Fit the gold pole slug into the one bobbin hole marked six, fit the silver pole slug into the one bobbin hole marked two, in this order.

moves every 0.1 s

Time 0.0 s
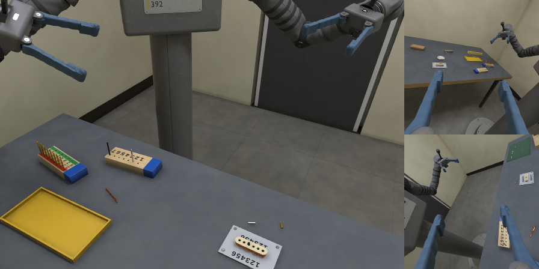C535 R441560415589543518499541409124e347575464 L582563450419525446442487580124e601588549

hold
L500503498506498500500
L499507496516495499496
L496512490526491498500
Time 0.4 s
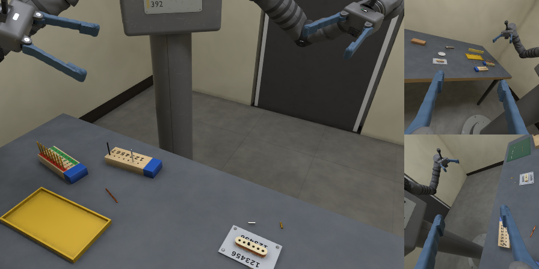C535 R441560415589543518499541409124e347575464 L582565449421531447440479577120e602587550

L493516483533487497495
L490519473535484497500
L487522465535481497496e525473473
L484524457534479496500e524473462
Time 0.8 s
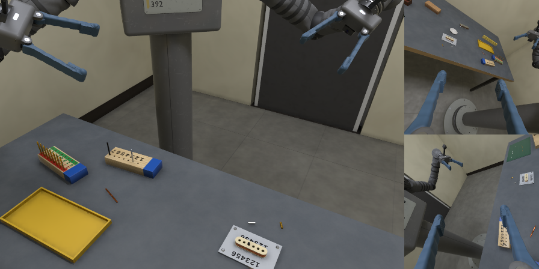C535 R441560415589543518499541409124e347575464 L579570442430551450429457555111e610579545

L482526450533477495496e523473451
L481527446530475495500e518476441
L480528444528474494495e509484433
L480528443525474494500e499492427
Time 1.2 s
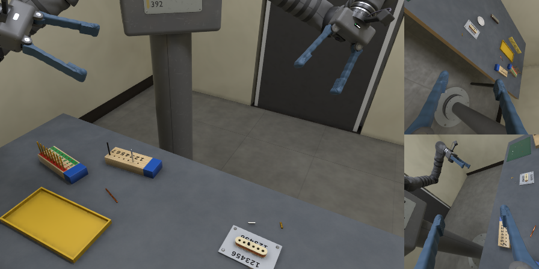C535 R441560415588543518499541409124e347575464 L571581423448574458416447511102e616571527

L479528442523474494496e490498422
L479528442520474493500e482500422
L478528442519474492495
L477528443518473492500
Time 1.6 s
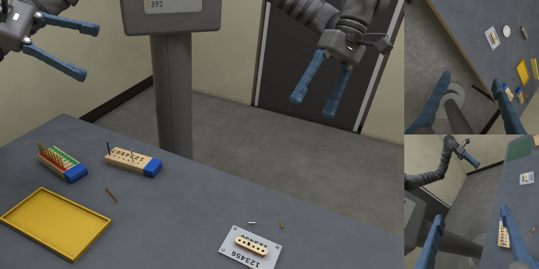C535 R441560415588543518499541409124e347575464 L565590403465587465415455473093e612570501

L477529443516473491496e471486428
L477530444515472491500e471478432
L478530445514471490496e469470434
L480530448512471489500e465468437
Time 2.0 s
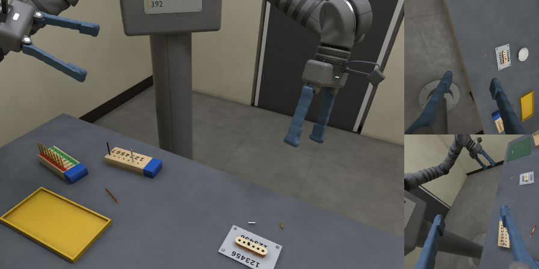C535 R441560415588543518499541409124e347575464 L558601385484595474425471440086e602564477

L481530451510471488495e461467440
L483530456508472488500e456469445
L485529459507472488496e451473450
L487528465506473488500e448477455
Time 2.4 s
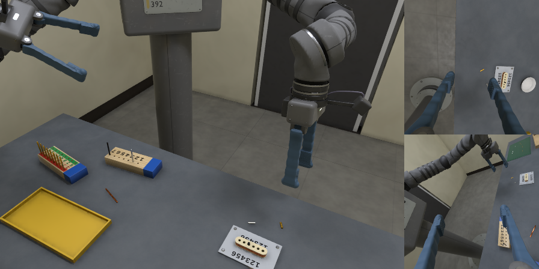C535 R441560415588543518499541409124e347575464 L553611371504599483446488416077e589554458

L488526469504474488500e445480459
L490525475503475488500e444482465
L492524479502476488500e442485470
L493521484501478488500e444489475
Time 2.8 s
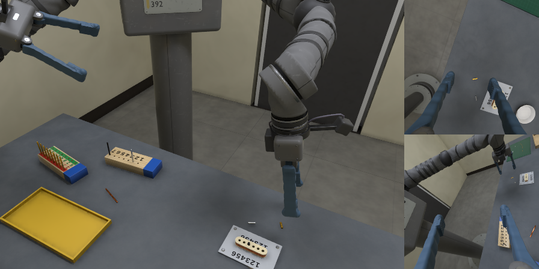C535 R441560415589543518499541409124e347575464 L550620362521598492472498404077e570547446

L495519488500481489500e447494481
L497516493499484490500e454497486
L498513496499486492500e461499490
L499509498499490494500e472500494
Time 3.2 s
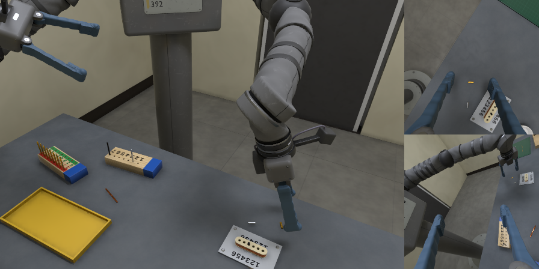C535 R441560415589543518499541409124e347575464 L549625360532595497491500400077e554546440

hold
hold
hold
hold
L499507500500499500460
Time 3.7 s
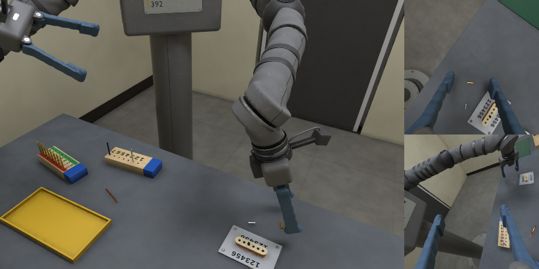C535 R441560415589543518499541409124e347575464 L549626360534594498494500400077e550546439

L499514500500497500460
L498520501499497500460
L498520501499497500500
L499518501499498500460
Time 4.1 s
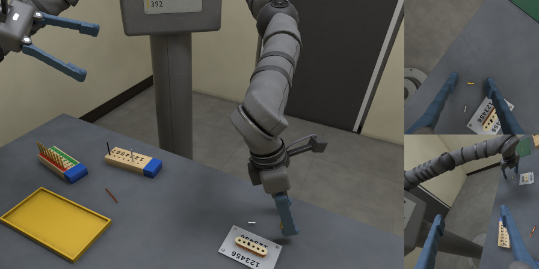C535 R441560415589543518499541409124e347575464 L548631360534594498497499400048e546549440

L500515500499498500476
L500512500
L500509500
hold
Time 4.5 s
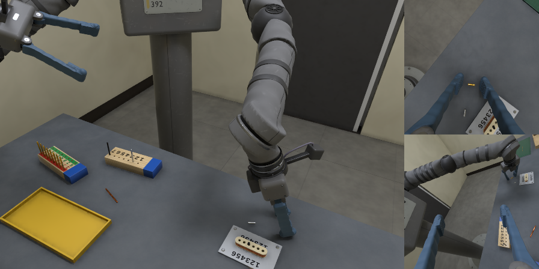C535 R441560415589543518499541409124e347575464 L548635360534594498498499400037e544552440

L500504500
hold
L500504500500500500500
L500503499500500500485
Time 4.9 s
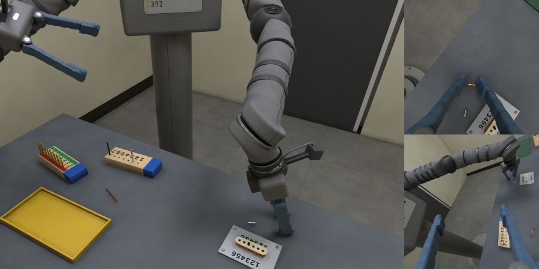C535 R441560415589543518499541409124e347575464 L548635361534594499498499400025e543552440

hold
hold
L500502499
hold
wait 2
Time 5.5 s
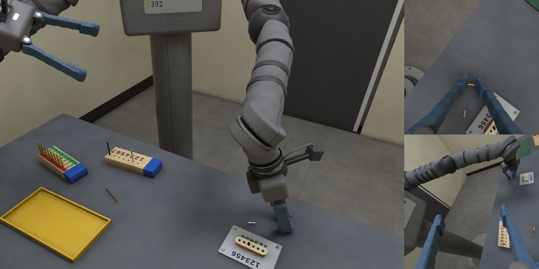C535 R441560415589543518499541409124e347575464 L548636360534594499498499400013e542552440

L500495499499503499500
L498488497497507497500
L491478492495514494500
L482474487493521491500e519479498
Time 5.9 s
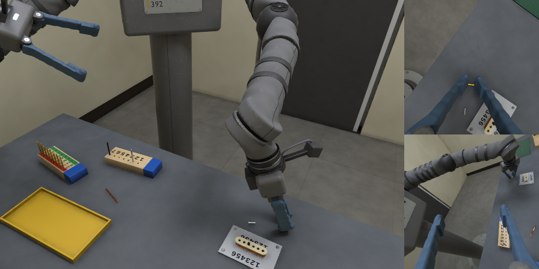C535 R441560415589543518499541409124e347575464 L547632359537593494491497400013e548550440

L472477480493525487500e499479495
L466482475493526485500e480483494
L463489474494525485500e467492495
L465494475495523485500
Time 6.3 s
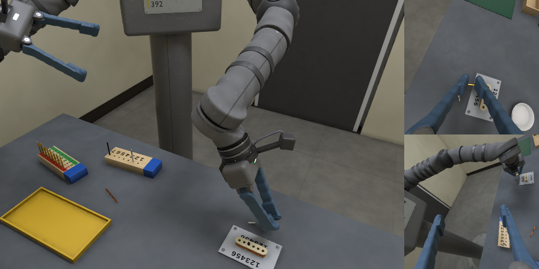C535 R441560415589543518499541409124e347575464 L539626353545586477466493406013e544544438

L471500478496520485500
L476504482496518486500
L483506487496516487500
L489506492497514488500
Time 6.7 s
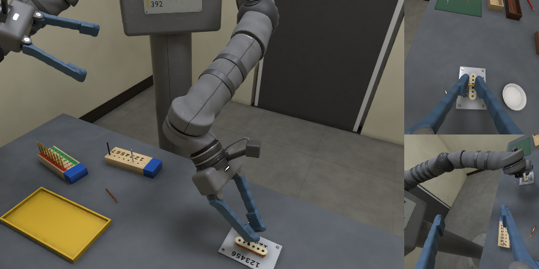C535 R441560415589543518499541409124e347575464 L529626345552575460442497418013e534547438

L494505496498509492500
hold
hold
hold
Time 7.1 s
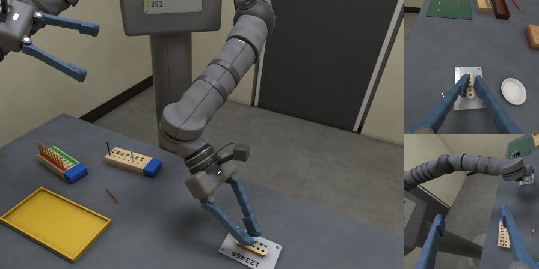C535 R441560415589543518499541409124e347575464 L527628344554571455436500423010e533548439

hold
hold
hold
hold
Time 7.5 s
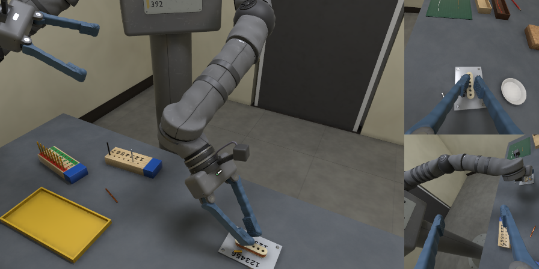C535 R441560415589543518499541409124e347575464 L527628344554571455436500423010e533548439

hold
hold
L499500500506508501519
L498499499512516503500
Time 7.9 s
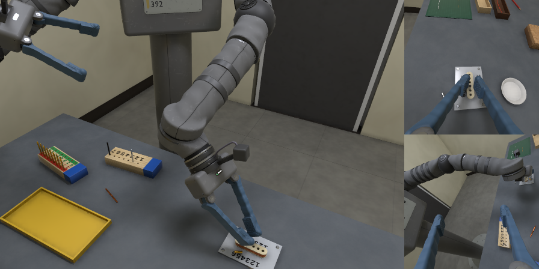C535 R441560415589543518499541409124e347575464 L527628344553572455435501424010e533548439

L496499497517525505500
L492499495519530507500
L489499493518533508500
L488500492517535508500
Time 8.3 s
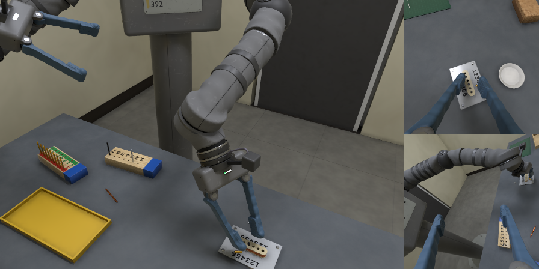C535 R441560415589543518499541409124e347575464 L526628343538582457417509445029e543544438

L488501492514537509500
L489503493512537509500
L492504495509535509500
L494504496506531508500
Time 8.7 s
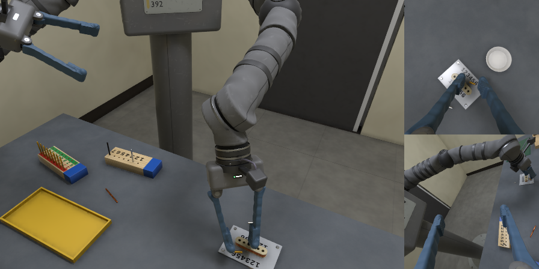C535 R441560415589543518499541409124e347575464 L521628341509592462401505489029e548545439

L497503497503522506500
hold
hold
L500500500
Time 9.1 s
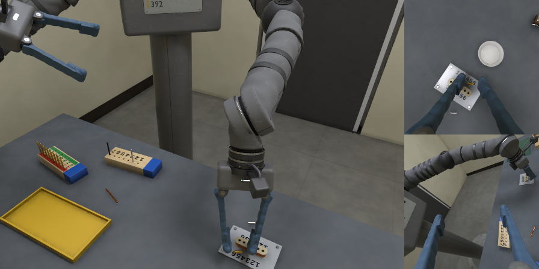C535 R441560415589543518499541409124e347575464 L520629340497593464400500509029e549547440

hold
hold
L496502501500500500492
L492504502
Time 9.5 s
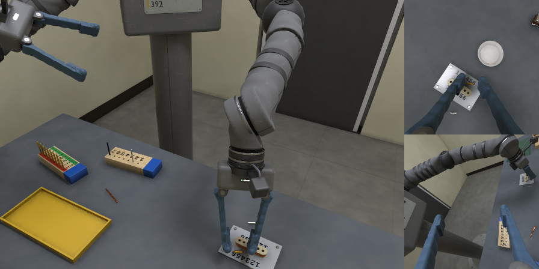C535 R441560415589543518499541409124e347575464 L520629340497593464400500509029e550547440

L489506503500501500500
L489506503
L490506503
L491506502
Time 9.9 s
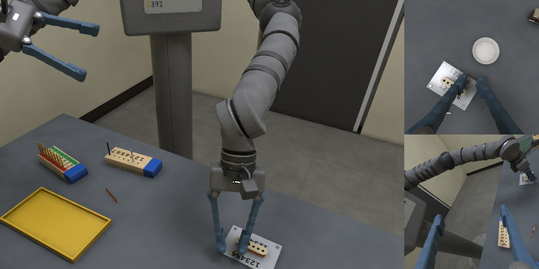C535 R441560415589543518499541409124e347575464 L517631341497593464400500509021e548548440

L492506502
L495505501500501500500
L497505501
L499504500
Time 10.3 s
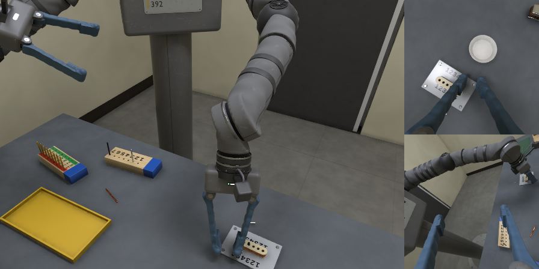C535 R441560415589543518499541409124e347575464 L515633341496593464401500510021e547549440

L499503499
L500501498
L499501497499500500500
L499500496498500500500
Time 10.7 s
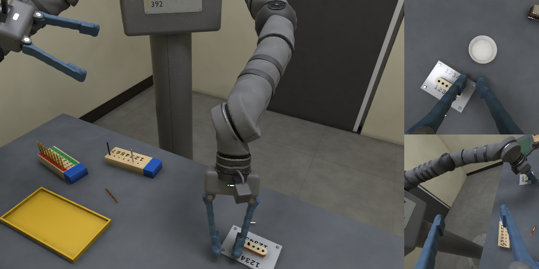C535 R441560415589543518499541409124e347575464 L515633341496593463401500510021e546550440

L499500494
L499500494498500501500
L499501493498500501500
L499501494498500501500
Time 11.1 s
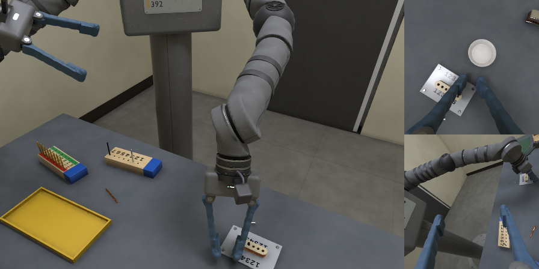C535 R441560415589543518499541409124e347575464 L514633339496592461401500510021e545550440

L499501495498500500500
L499501496498500500500
hold
L500500498
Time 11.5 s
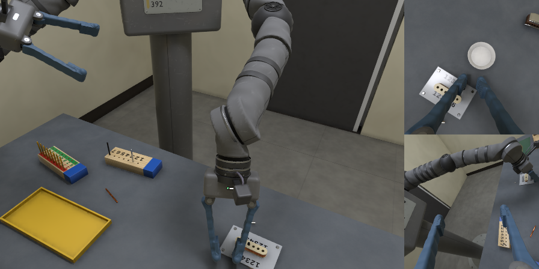C535 R441560415589543518499541409124e347575464 L514633338496591460401500510021e544550440

L500499499
L501497500500500500505
L505493501501500500500
L510491501502500500500
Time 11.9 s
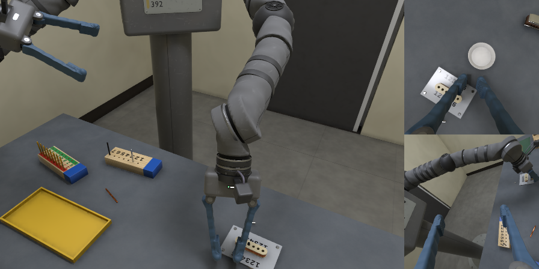C535 R441560415589543518499541409124e347575464 L515632338496592460401500510024e544550440

L513493502503500500500
L514496502503500500500
L512499502503500500500
L510500502503500500500
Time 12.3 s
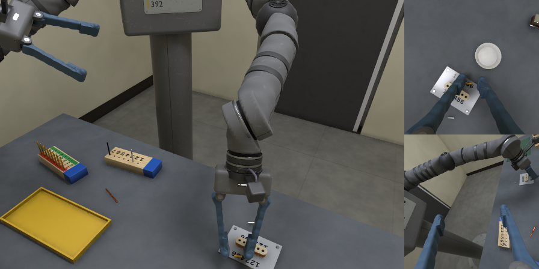C535 R441560415589543518499541409124e347575464 L519630338496593463401500510026e546548439

hold
hold
hold
hold
L500504499500500500496
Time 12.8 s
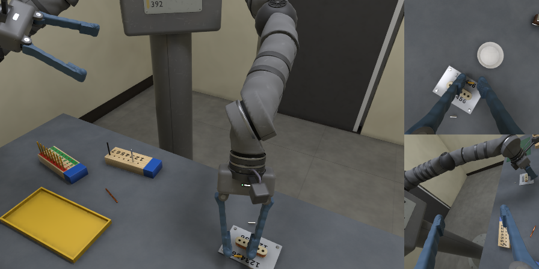C535 R441560415589543518499541409124e347575464 L520630338496593464401500510026e546548439

L500508498
L499510498501501500500
L499510499
L500507499
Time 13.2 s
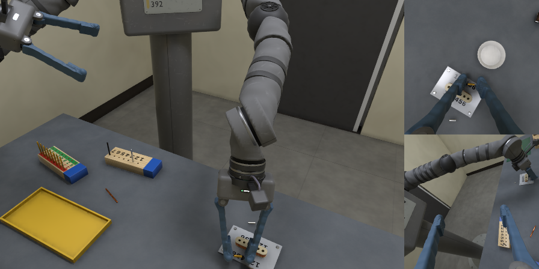C535 R441560415589543518499541409124e347575464 L520633338496594465401500511022e541550439

L500506500
hold
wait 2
L500502500500500500490
L500502500500500500490
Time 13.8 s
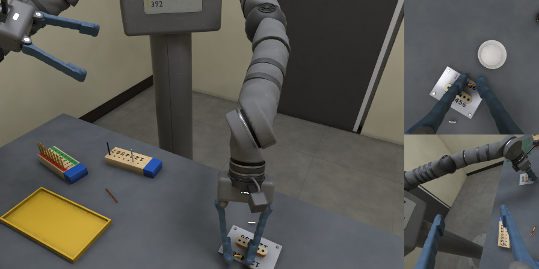C535 R441560415589543518499541409124e347575464 L520634338496594465401500511022e540551439

L500502500500500500490
L499502500500500500491
hold
hold
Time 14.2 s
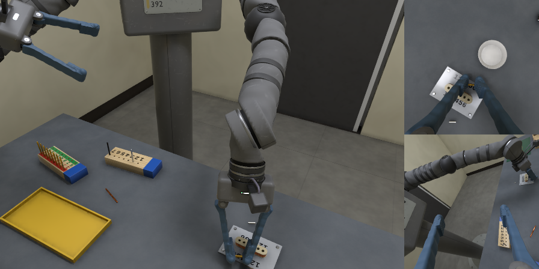C535 R441560415589543518499541409124e347575464 L520634338496594465401500511013e539551439

hold
hold
L500496500500498500500
L500490500499494499500
L502486501497486496500
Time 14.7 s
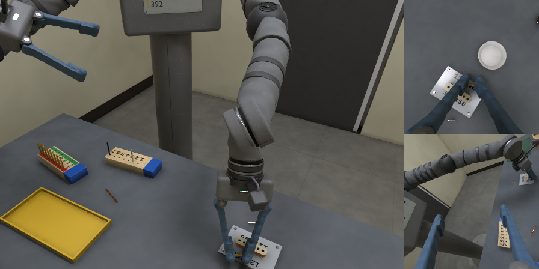C535 R441560415589543518499541409124e347575464 L520633338498593464400501507013e541550439

L504485504495477494500
L507487506493470492500
L510489509491466492500
L512491510488464492500
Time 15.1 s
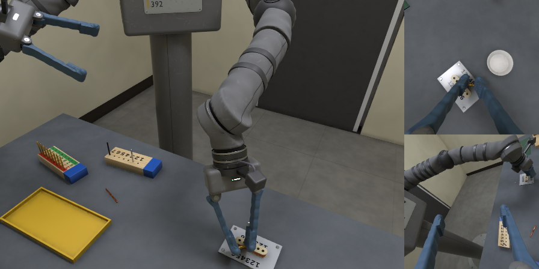C535 R441560415589543518499541409124e347575464 L522629340519590460404508474013e544545439

L513494511486464492500
L512497511483465493500
L510499510482467493500
L507501507481470494500
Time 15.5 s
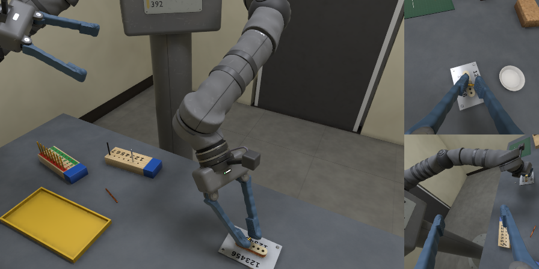C535 R441560415589543518499541409124e347575464 L526628343540581456419507441013e541544438

L505502504482475494500
L502502503487483496500
hold
hold
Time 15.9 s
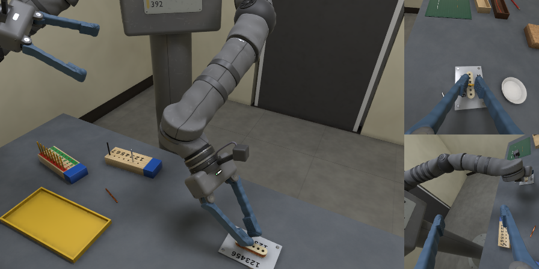C535 R441560415589543518499541409124e347575464 L527628344554571454435500424013e533547438

hold
hold
L500502500
L500504499
L500504499
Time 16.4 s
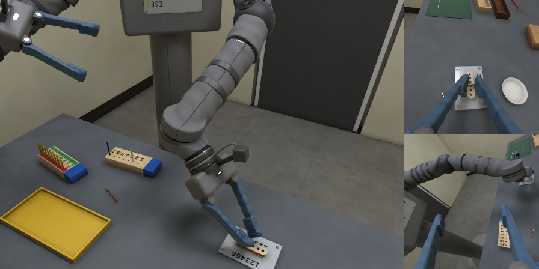C535 R441560415589543518499541409124e347575464 L527629344554571454436500423013e532548439

L500504500
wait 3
L500500500500500500510
L500500500500500500508
hold
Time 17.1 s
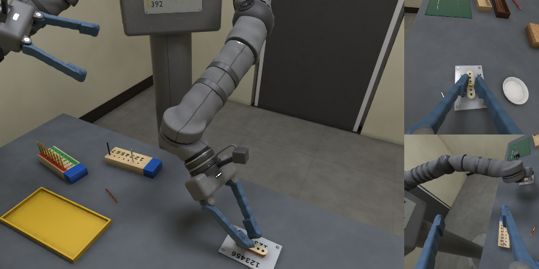C535 R441560415589543518499541409124e347575464 L527630344554571454436500424013e532549439

hold
hold
hold
hold
L500496500502501501500
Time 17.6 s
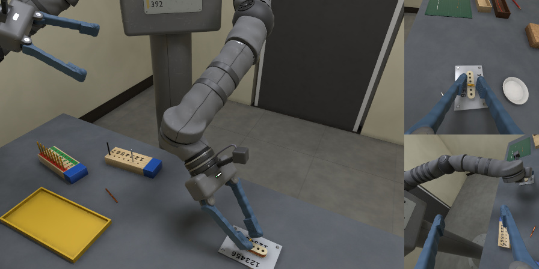C535 R441560415589543518499541409124e347575464 L527630344554571454435500424021e532549439

L500491500505502503500
L500491500509505506500
L500495500513509510500
L500499500516512513500
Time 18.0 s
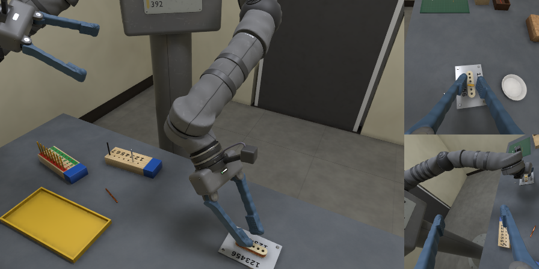C535 R441560415589543518499541409124e347575464 L527627344548577458432503427021e536545438

L499500500517515514500
L498500501516516515500
L499500501515518516500
L499500501513519517500
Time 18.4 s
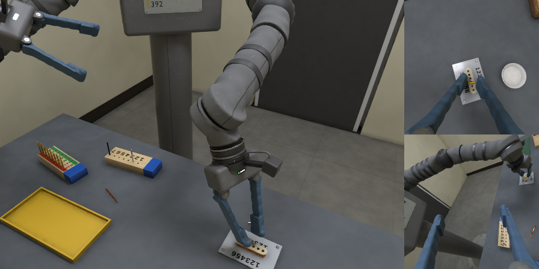C535 R441560415589543518499541409124e347575464 L527627345524592469418502443021e543544438

L499500500511521518490
L499499500507522518500
L499498500504523518500
L499497500501524518500
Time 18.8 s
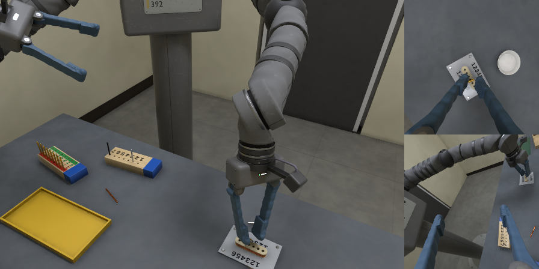C535 R441560415589543518499541409124e347575464 L526627345501596474408491462016e551545439

L499497500498525519500
L499497501494525518500
L499496501490525517500
L499496500485524516500
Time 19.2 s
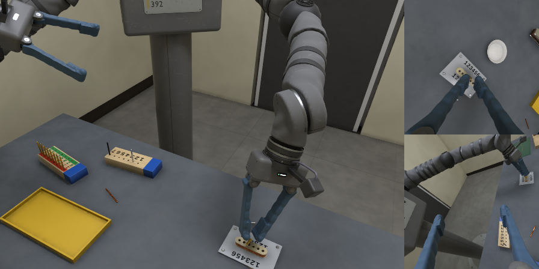C535 R441560415589543518499541409124e347575465 L526626345474593473405471490011e561549443

L499496500482523515500
L500497500478521513500
L499497500475519512500
L499498500473516510500
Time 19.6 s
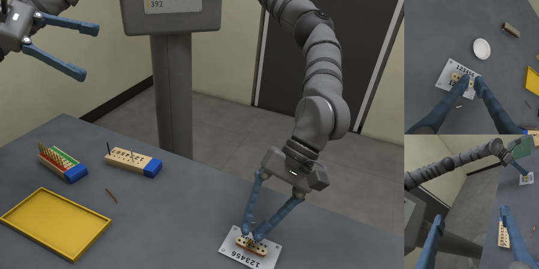C535 R441560415589543518499541409124e347575465 L525625345453580463412458522011e573557450

L500499500471514508500
L500500500470512506500
L500501500469510505500
L500502499468507504500
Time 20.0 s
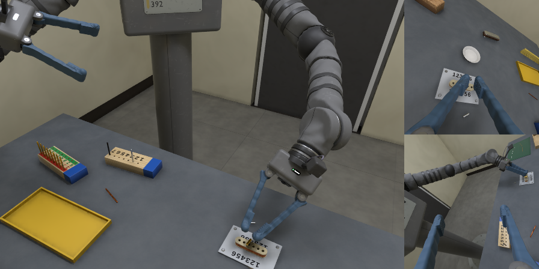C535 R441560415589543518499541409124e347575465 L525625345439558445421466551011e580569460

L500502500468505503500
L501503500468503502500
L501504500468502501500
L500505500469500500500
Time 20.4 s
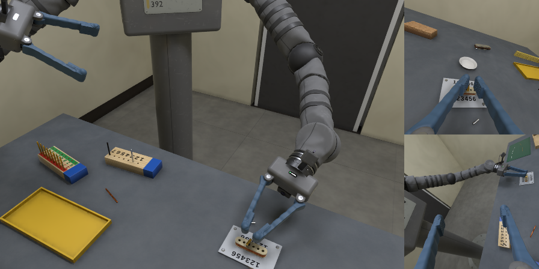C535 R441560415589543518499541409124e347575465 L525625345436534431424486564011e579583469

L500505500472499499500
L500504500481498499500
L500502500490499500500
hold
